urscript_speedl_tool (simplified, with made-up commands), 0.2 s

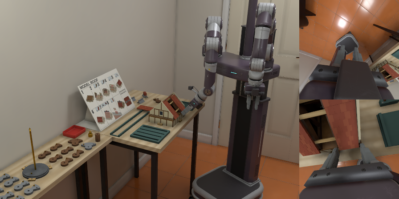R 236 895 2033, -58 76 30, 45 -1 89, 66. L 528 690 1624, 1 100 3, -99 1 15, 28. Base. Camera 948, 0 37 93, 100 0 0

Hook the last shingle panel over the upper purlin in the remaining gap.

right: speedl(in_tool([0.002, 0.000, -0.014, 0.00, 0.00, 0.00]), a=5)
right: rq_move(76)
left: speedl(in_tool([0.000, 0.000, 0.000, 0.00, 0.00, 0.00]), a=5)
left: rq_move(178)
set_base([0.000, 0.000, 0.00])
